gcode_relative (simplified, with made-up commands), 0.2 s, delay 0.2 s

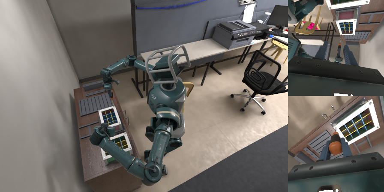R 473 -120 1077, -1 0 -100, -6 100 0, 29. L 389 258 1161, 1 -71 -71, 100 1 0, 46. Base. Camera 141 758 1975, 4 -69 -72, -100 -6 -1

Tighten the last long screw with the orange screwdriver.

T1 G91 G1 X-0.1 Y-0.5 Z0.3 A0.0 B-0.1 C-23.0 S0.2
